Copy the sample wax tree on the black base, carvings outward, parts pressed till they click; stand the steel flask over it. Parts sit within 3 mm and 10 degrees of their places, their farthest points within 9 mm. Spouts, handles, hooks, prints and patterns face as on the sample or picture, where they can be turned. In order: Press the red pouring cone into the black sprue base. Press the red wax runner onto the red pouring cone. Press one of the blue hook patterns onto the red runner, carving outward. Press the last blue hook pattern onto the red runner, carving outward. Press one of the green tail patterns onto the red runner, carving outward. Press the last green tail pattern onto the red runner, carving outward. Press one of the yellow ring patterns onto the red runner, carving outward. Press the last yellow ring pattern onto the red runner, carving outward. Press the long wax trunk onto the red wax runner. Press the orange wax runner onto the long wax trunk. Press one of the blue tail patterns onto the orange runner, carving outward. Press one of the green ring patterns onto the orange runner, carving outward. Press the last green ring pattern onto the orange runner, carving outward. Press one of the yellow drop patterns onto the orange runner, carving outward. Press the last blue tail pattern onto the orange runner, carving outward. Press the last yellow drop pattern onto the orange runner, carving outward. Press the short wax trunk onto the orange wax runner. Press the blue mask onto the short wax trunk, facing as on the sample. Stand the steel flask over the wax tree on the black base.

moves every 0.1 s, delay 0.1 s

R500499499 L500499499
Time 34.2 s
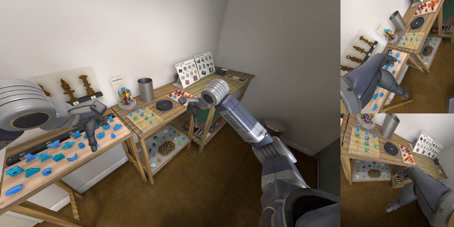C538 R526598366500600500482500598096t515488623i521606624m504606625r487607622l472604602e589591311 L434580322500600500518500402096t515512623i521394624m504394625r487393622l472396602e375559260 E490539

B501499501
B505495503
R501500499 L501500499 B511491506
B516486509
B521482512
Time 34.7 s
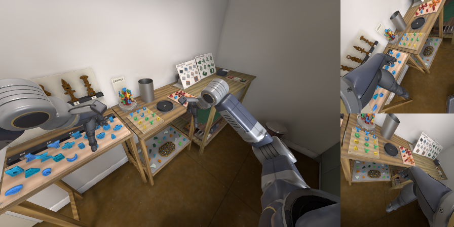C538 R526597367500600500482500598096t515488623i521606624m504606625r487607622l472604602e589591313 L434580323500600500518500402096t515512623i521394624m504394625r487393622l472396602e376559262 E490539

B526477514
B531473517
B535470519
B539467522
B542464524
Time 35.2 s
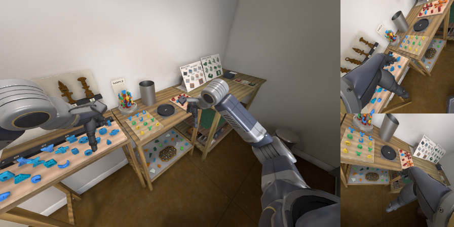C538 R526597367500600500482500598096t515488623i521606624m504606625r487607622l472604602e589591312 L434580323500600500518500402096t515512623i521394624m504394625r487393622l472396602e375559261 E490539

B545461526
B548459527
B551457528
B553455529
B554454530
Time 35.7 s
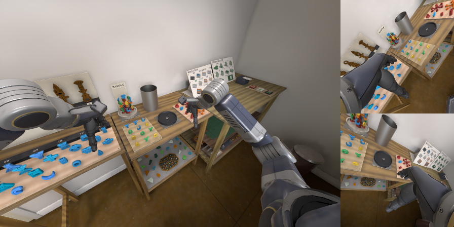C538 R526597367500600500482500598096t515488623i521606624m504606625r487607622l472604602e588591308 L434580323500600500518500402096t515512623i521394624m504394625r487393622l472396602e373559259 E490539

B555454531
B555454531
B555454530
B554454530
B553455530
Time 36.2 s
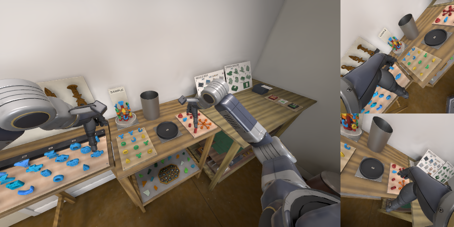C538 R526598366500600500482500598096t515488623i521606624m504606625r487607622l472604602e588591307 L434580322500600500518500402096t515512623i521394624m504394625r487393622l472396602e373559259 E490539

B551457529
B548459527
B545461525
B542464523
B539467522
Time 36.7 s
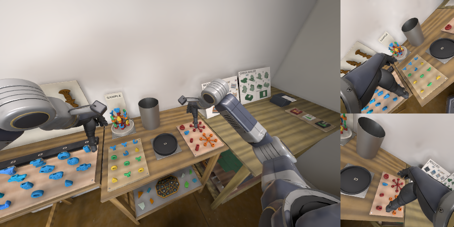C538 R526598366500600500482500598096t515488623i521606624m504606625r487607622l472604602e588590308 L434580322500600500518500402096t515512623i521394624m504394625r487393622l472396602e374559258 E490539

B535470520
B530474517
B525478514
B521482512
B516486509
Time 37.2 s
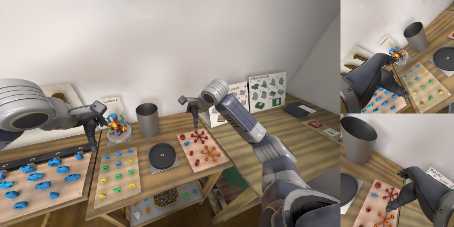C538 R526598366500600500482500598096t515488623i521606624m504606625r487607622l472604602e588590309 L434580322499600500518500402096t515512623i521394624m504394625r487393622l472396602e374559259 E490539

B510491506
B505496503
hold
hold
hold
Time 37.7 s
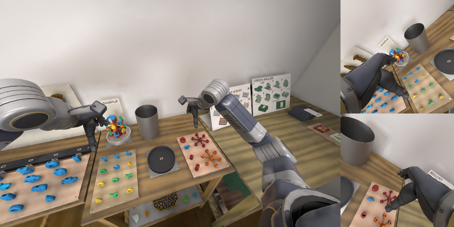C538 R526597366500600500482500598096t515488623i521606624m504606625r487607622l472604602e589591311 L434580322500600500518500402096t515512623i521394624m504394625r487393622l472396602e375559260 E490539

hold
hold
hold
hold
hold
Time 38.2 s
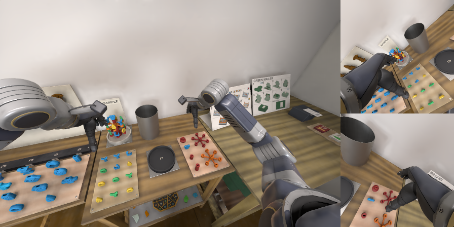C538 R526598366500600500482500598096t515488623i521606624m504606625r487607622l472604602e589591311 L434580322500600500518500402096t515512623i521394624m504394625r487393622l472396602e375559260 E490539

E501503
E509518
E521540
E528554
E524547
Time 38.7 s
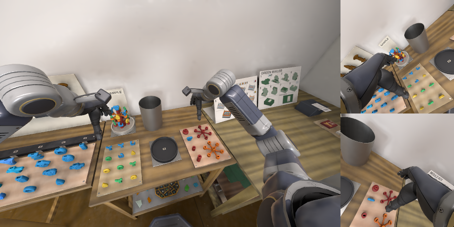C544 R533596366500600500487500599096t515488623i521606624m504606625r487607622l472604602e593589308 L439579326500600500513500401096t515512623i521394624m504394625r487393622l472396602e377557268 E493544

hold
hold
hold
hold
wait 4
Li501500500r500511501l500502501
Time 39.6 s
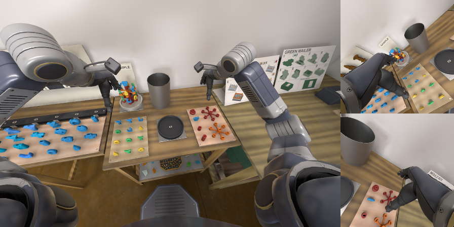C551 R542594364500600500494500600096t515488623i521606624m504606625r487607622l472604602e598587303 L445577332500600500506500400096t515512623i521394624m504394625r487393622l472396602e379555277 E497552

Li502500500m501500500r500542494l502524507
Li502500500m502500500r502563467l506554496
Lr503550448l507560468
Ll505537455
Ll501510466
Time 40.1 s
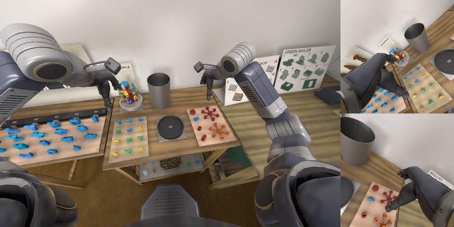C551 R542594364500600500494500600096t515488623i521606624m504606625r487607622l472604602e598587303 L445577332500600500506500400096t515512623i523395624m506394625r489458590l477451597e379555277 E497552

Ll500500486
Lr500499495l500499494
hold
Ri501500500r500489501l500498501
Ri502500500m501500500r500458494l502476507
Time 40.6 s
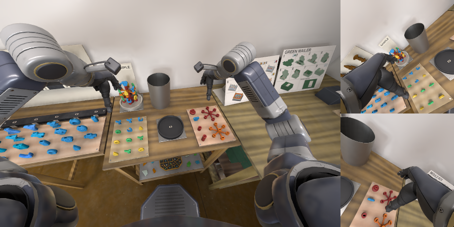C551 R542594365500600500494500600096t515488623i521606624m504606625r487606622l472604602e598587303 L445577332500600500506500400096t515512623i523394624m506394625r490460567l479461560e379555277 E497552

Ri502500500m502500500r502437467l506446496
Rm502500500r503451448l507440468
Rl505463455
Rl501490466
Rl500500486
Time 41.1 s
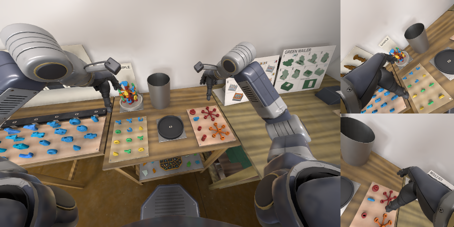C551 R542594364500600500494500600096t515488623i523606624m506606625r490540572l479538570e598587303 L445577332500600500506500400096t515512623i523394624m506394625r490460566l479461560e379555277 E497552

Rt500501500i500498501m500499500r500500495l500501494 Lt500499500i501502500m500501500
R499502500t500509501i500488501m500491500 L498501499t500491501i500512501m500509500
R498505501500499500500t500511501i500486501m500488500 L495503500t500488501i500515501m500512500
R496515502500498500500t500514501i501489500m500488500 L490512501500498500500t500486501i500513500m500512500
R494529504500497500500t500512500i501490500m500488500 L485524502500497500500t500489500i500512500m500512500
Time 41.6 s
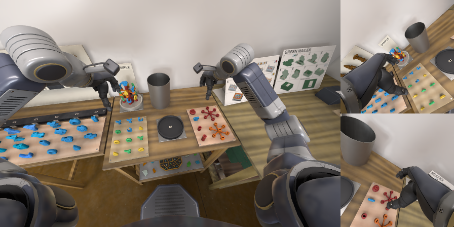C551 R541596365500600500493500600082t515498624i523592626m506596625r490540566l479539560e597588303 L444578332500600500506500400081t515502624i523408625m506404625r490460566l479461560e379556276 E497552

R492540506500496500500t500512500i500489500m500488500 L482534503500497500500t500488500i500512500m500512500
R492546506501495500500t500512500i500489500m500488500e496524487 L480540503500497500500t500487500i500513500m500512500e492528477
R492548506501495500500t500505500i500496500m500495500e496523486 L479542503501497500500t500488500i500512500m500512500e493528475
R492548506500496500500t500503500i500497500m500495500e494523486 L479543503501496500500t500490500i500511500m500512500e496529475
R493545505500497500500t500499500m500499500e493521487 L481543503500496500500t500491500i500505500m500512500e499528477
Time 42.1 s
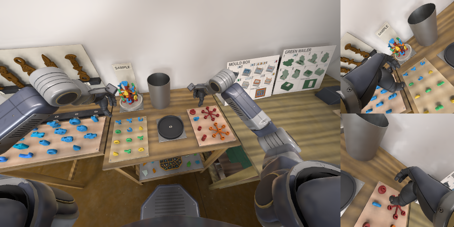C551 R537619369500600500485500599052t515513624i524580626m506581625r490540566l479539560e595599297 L433598334500600500512500401043t515483624i523427625m506423625r490460566l479461560e375569266 E497552

R495541504501497500500t501511499i499493499m500494499r500501498l500500498e494518488 L481543503500496500500t500492500i500504500m500505500e500527478
R497534502t500503500i500499500m500498500r500501500l501500500e496515490 L484539503501497500500t500497500m500504500e502523481
R499527500t500511499i500495499m500494499r500500499l500500499e496511491 L488532502501498500500i501500500m500501500
R500519499500500501500t499497500i500503500m500501500r500500501l500500501 L492524501500498500500t500492498i500505499m500506498r500500499l500500499
R501512499 L496516499t500499500i500501500m500501500r499500500
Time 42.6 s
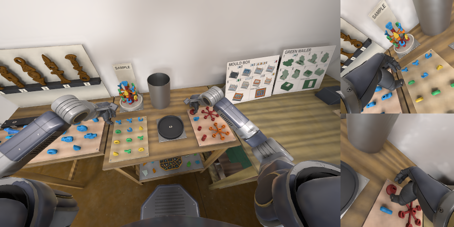C551 R535639371501600500481500598038t515521624i523574625m506575625r490540565l479539559e593608291 L424619336500600500518500402028t515476624i524432625m506432625r490460566l479461560e375583254 E497552

R501505499 L499508499t501491498i499505499m500504499r500500499
Lt500502501i500498501m501498501r500500501
R500500499 Ll501500500
Lm500498501
Li500499500
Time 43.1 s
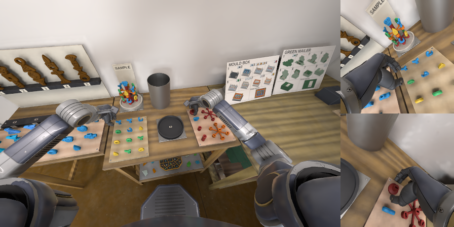C551 R534641371500600500481500598046t515516624i523578625m506577625r490541566l479539560e592610289 L424623336500600500519500402024t515473624i524433626m507433625r490460566l479461559e376585252 E497552

hold
R501499499
R501498499 L500498498
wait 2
Rt500501500
R501500499t500505500i500495500m500496500 L501500499
hold
Rt500504500m500496500
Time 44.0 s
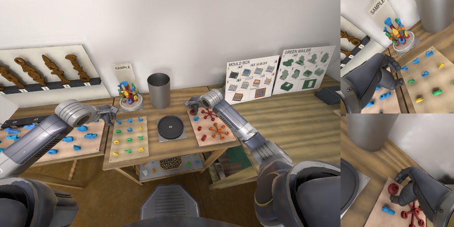C551 R535641371500600500481500598044t515518624i523577625m506577625r490541566l479539560e592610289 L424622336500600500519500402025t515473625i524433626m506433626r490460567l479461559e376585252 E497552

R501500499t500504500i500496500m500496500
Ri500496500m500496500
Rt500503500i500496500m500496500
Rt500503500i500496500m500496500
Rt500503500i500496500m500496500
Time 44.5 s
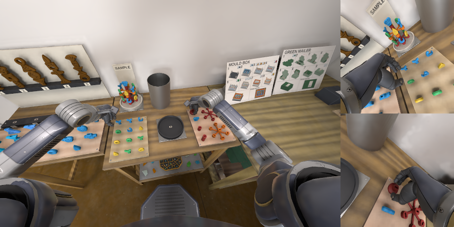C551 R535641371500600500481500598032t515523624i523570625m506570625r490541566l479539560e592610289 L424622336500600500519500402025t515473625i524433626m506433626r490460567l479461559e376585252 E497552

Rt500504500i500496500m500496500
Rt500504500i500496500m500496500
Rt500504500i500496500m500496500
Rt500504500i500496500m500496500
Rt500504500i500496500m500496500
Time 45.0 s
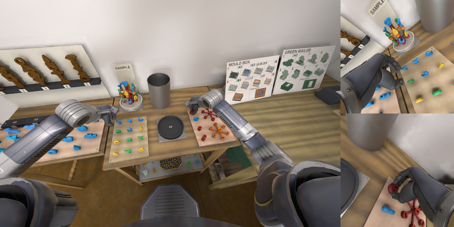C551 R535641371500600500481500598019t515529624i523563625m506563625r490541566l479539560e592610289 L424622336500600500519500402025t515473625i524433626m506433626r490460567l479461559e376585252 E497552

Rt500499500i500495500m500496500
Ri501500500m500495500
Ri500501500m500495500
Rm500494500
Rm500493499
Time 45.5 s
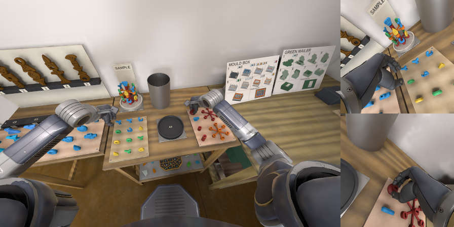C551 R535641371500600500481500598017t515528624i524561626m506560626r490541566l479539560e592610289 L424623336500600500519500402025t515473625i524433626m506433626r490460567l479461559e376585252 E497552

Rm500492499
Rm500491498
Rt500504499i500498499m500495497
Rt501510498i500495499m500493496r500500498l500500498
Rt501515496i499493498m499491495r500500497l501500497
R500500497t501515496i499494498m499490495
R500496498i499494498r500500497l501501497
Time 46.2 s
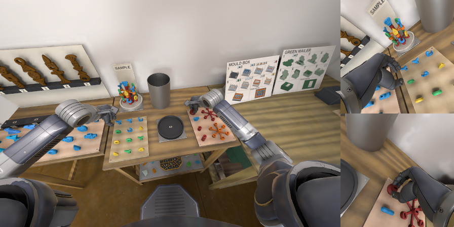C551 R535641371500600500481500598014t515530624i524559625m507558626r490540564l479539558e592610289 L424622336500600500519500402025t515473625i524433626m506433626r490460567l479461559e376585252 E497552

R498490497r500500497
R490485490i499493498m500491497r500500497l500500498
R479484482t501509498i499495499m500494498r500500497l500500498
R470487476l500500498
R464492472r500501497l500501498e489501510
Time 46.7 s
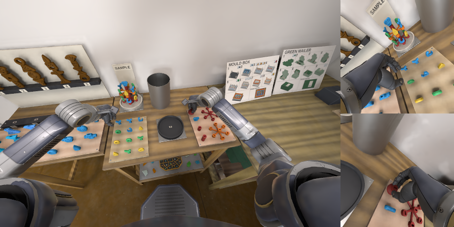C551 R530636367500600500481500598012t515530624i524559625m506557626r490540560l479540554e591609291 L424622336500600500519500402025t515473625i524433626m506433626r490460567l479461559e376585252 E497552

R462497470t500510497i499496498l500501498
R463498470t500512497i499495498m500494497
R463499470t501513496r499501499l500501499
R464501471t501514496i499494498m499493497r499501499l500501499
R469504475e482502510
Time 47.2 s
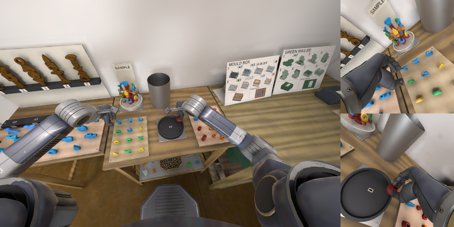C551 R510633352500600500482500598013t515530624i524559625m507557626r490541557l478541552e583611296 L424622336500600500519500402025t515473625i524433626m506433626r490460567l479461559e376585252 E497552

R476506480t501514496r500501499
R486507488
R494508494t501510497i499495498m500494497r500501499
R500505498500499500500
R501501499m500495498 L501499499
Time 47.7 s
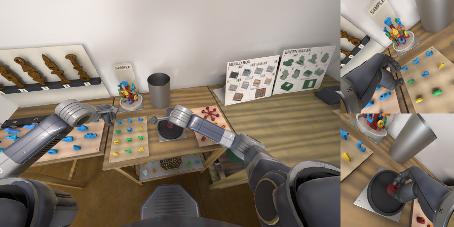C551 R499636343500600500482500598012t515530624i524559625m506557626r490543556l478542551e576613298 L424622336500600500519500402025t515473625i524433626m506433626r490460567l479461559e376585252 E497552

Ri499496499
hold
hold
R502500501
R503502503
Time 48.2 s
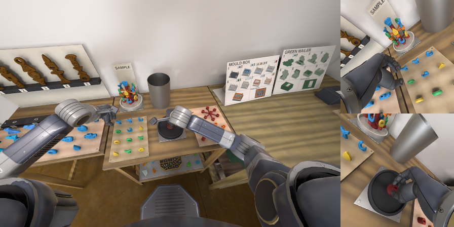C551 R499637343500600500481500598013t515530624i524559625m506557626r490543556l478542551e576613298 L424622336500600500519500402025t515473625i524433626m506433626r490460567l479461559e376585252 E497552

R503504503
R501505500
R501505499
R501506499
hold
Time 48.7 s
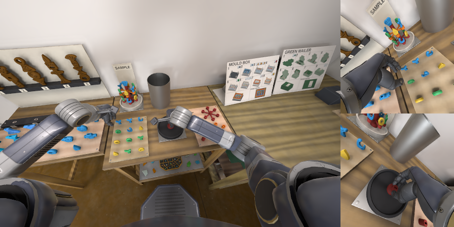C551 R499639344500600500481500598013t515530624i524559625m506557626r490543556l478542551e576614297 L424622336500600500519500402025t515473625i524433626m506433626r490460567l479461559e376585252 E497552

hold
Rt500511497i499494498m500494498
Rt500513496m500494497
R501502499t501518495i498491497m500492496
R501505499t502528489i497487494m499487493r500500501l500500501
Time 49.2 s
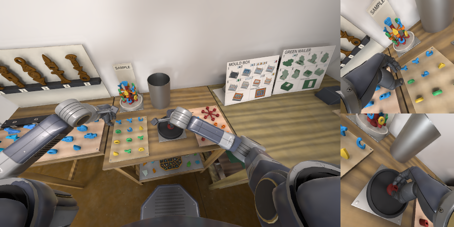C551 R500640344500600500481500598012t515530624i524559625m506556626r490543556l478542551e576614296 L424622336500600500519500402025t515473625i524433626m506433626r490460567l479461559e376585253 E497552

R501509499t503533486i497484493m499485492
R501512498
R501514498t504534486i498486495m498484492r500500499l501500499
hold
hold
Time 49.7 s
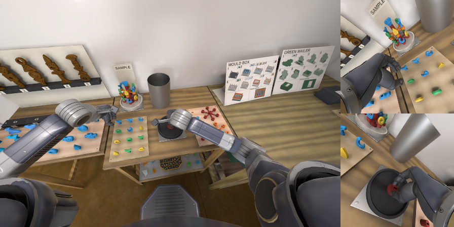C551 R500641345500600502481498598012t516529624i524557624m509555624r490543556l478542551e577615296 L424622337500600500519500402025t515473625i524433626m506433626r490460567l479461559e376585254 E497552

hold
hold
R500507498t501518495i498493498m498492497
R500501498t501500500i500499500m500499500
R500501498t500498500i500501500m500501500
R500501498t500497500i500502500m501503500
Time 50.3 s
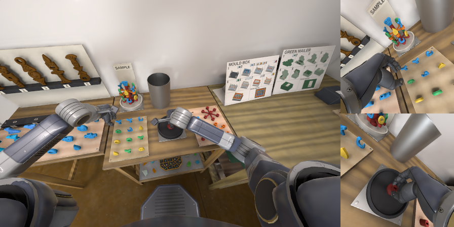C551 R500640344500600500481500598014t517527625i524557625m508555625r490543556l478542551e576615296 L424622337500600500519500402025t515473625i524433626m506433626r490460567l479461559e376585253 E497552

Rt500497500i500504500m501505500 Lr500500499
Rt500494500i500509500m501512501r500499502l500499501
Rt499497500m501514501r500498506l500498505
Rt499501499i500506500m498509500r500499505l500499504
Rm497502500r500499503l501498504
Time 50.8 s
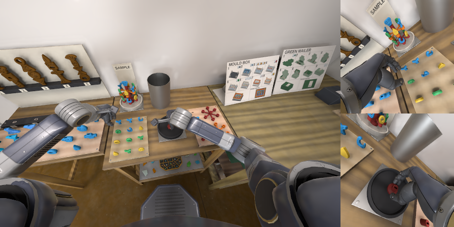C551 R500641344500600500481500598030t516522625i524566625m510569625r490541560l478540554e576615296 L424622336500600500519500402025t515473625i524433626m506433626r490460566l479461559e376585253 E497552

R501498499r500500502l501499504
R501492499t499501500r500500502l500499504e501494506
R504486500r500500502
R517483505r500500502
R532483511r500500502
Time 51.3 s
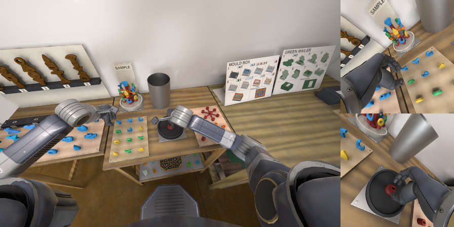C551 R501637344500600500481500598028t515525624i524568625m507569625r490541563l478539559e577613297 L424622336500600500519500402025t515473625i524433626m506433626r490460566l479461559e376585252 E497552

R544487515r500500502l501500501
R550492517t500498500i500503500m500502500e530496481
R552495517e530495480
R552496517e526495479
R552497518e522496480
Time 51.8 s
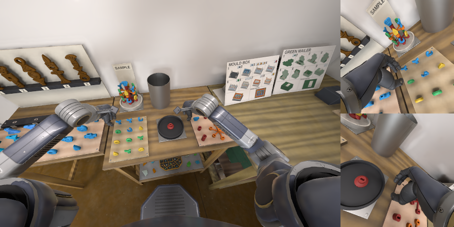C551 R522632353500600500481500598031t515524624i524570625m507570625r490541566l479539560e590611289 L424622336500600500519500402025t515473625i524433626m506433626r490460566l479461559e376585252 E497552

R552497518e520495482
R552498518e518494484
R551500518e515493486
R547505516e511495488
R540510513e507498490
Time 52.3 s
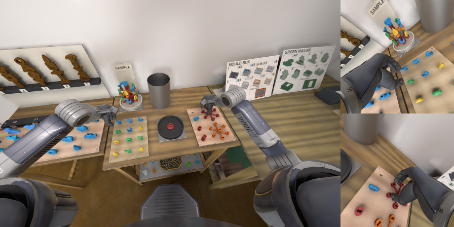C551 R553631364500600500481500598033t515523624i524571625m507571625r490541566l479539560e601608280 L424622336500600500519500402025t515473625i524433626m506433626r490460566l479461559e376585252 E497552

R525517508
R511521503
R503518500
R500511499
R500505499
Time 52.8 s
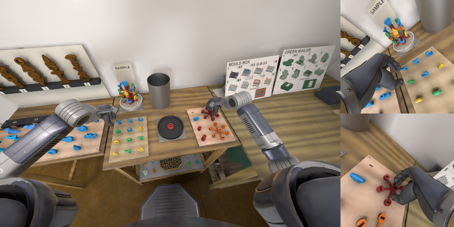C551 R562640367500600500481500598033t515523624i524571625m507571625r490541566l479539560e602610275 L424622336500600500519500402025t515473625i524433626m506433626r490460566l479461559e376585252 E497552

hold
R500500499
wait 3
Rt500505500i500496500m500496500
R499499499
Ri500496500m500496500
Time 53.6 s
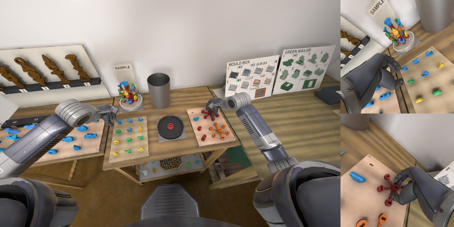C551 R562641368500600500481500598031t515524624i524570625m507570625r490541566l479539560e601611274 L424622336500600500519500402025t515473625i524433626m506433626r490460566l479461559e376585252 E497552

Rt500503500i500496500m500496500
Rt500503500i500496500m500496500
Rt500503500i500496500m500496500
Rt500503500i500496500m500496500
Rt500503500i500496500m500496500
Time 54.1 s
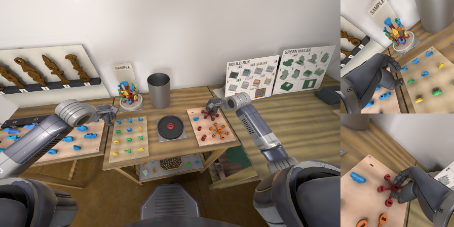C551 R562641368500600500481500598018t515530624i524563625m507563625r490541566l479539560e601611274 L424622336500600500519500402025t515473625i524433626m506433626r490460566l479461559e376585252 E497552

R500500499t500499500i500495500m500501500
Ri500495500m500501500
Rt500501500i500499500m500499500
Rt501506499i499498499m500496499l500500499
Rt501509498i499497498m499495498r500500497l500500497
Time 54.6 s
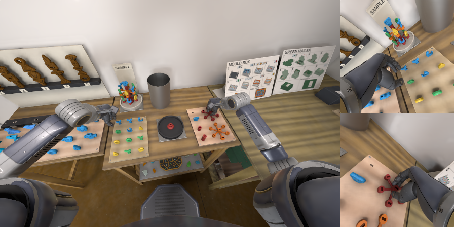C551 R562641368500600500481500598015t515530624i524559626m507562625r490541566l479539560e601611274 L424622336500600500519500402025t515473625i524433626m506433626r490460566l479461559e376585252 E497552

R500499499t501508498l501500497
R500493499t501508498r500500497
R499486499t500509498i499496499m500496499r500500497l501501497
R493476496
R484469493t500510497m500495498r500500497l500500498e505488513
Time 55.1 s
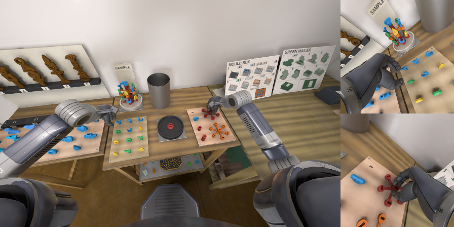C551 R561637367500600500481500598013t515532624i524559625m506561625r490541561l479539555e601610275 L424622336500600500519500402025t515473625i524433626m506433626r490460566l479461559e376585252 E497552

R470472488t501510497i499494498m500494497r500500497l500500498e501490516
R459481484t501512497m500493497l500500498e494496517
R453490481t501513496i499493498m500493497r499501498l500501498e489500518
R452495481e486502518
R453498481r500501499l500501499e483503519
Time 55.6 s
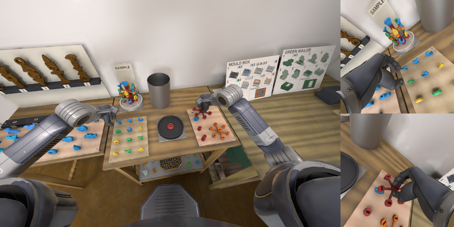C551 R545627361500600500481500598012t515532624i524558625m506561625r490541558l479540553e600607283 L424622336500600500519500402025t515473625i524433626m506433626r490460566l479461559e376585252 E497552

R453500481r500501499l500501499e481502521
R452500480e478501523
R452500480e475500524
R453501481r500501499e472500524
R454502482e470500522
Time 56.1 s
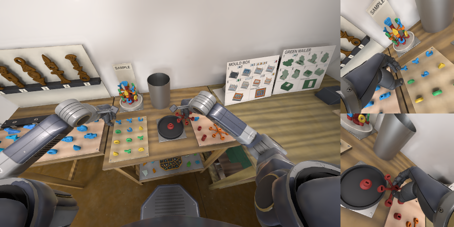C551 R516627350500600500481500598012t515532624i524558625m506561625r490542557l478541551e589608294 L424622336500600500519500402025t515473625i524433626m506433626r490460566l479461559e376585252 E497552

R460504484e472500518
R469506486
R482508491
R492508496
R498505498
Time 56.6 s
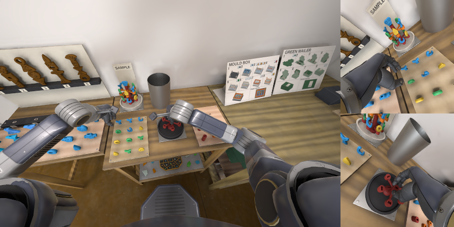C551 R499630343500600500481500598012t515532624i524558625m506561625r490543556l478541551e576608302 L424622336500600500519500402025t515473625i524433626m506433626r490460566l479461559e376585252 E497552

hold
hold
hold
R501501500500499500500
R501503500500498500500
R501504500
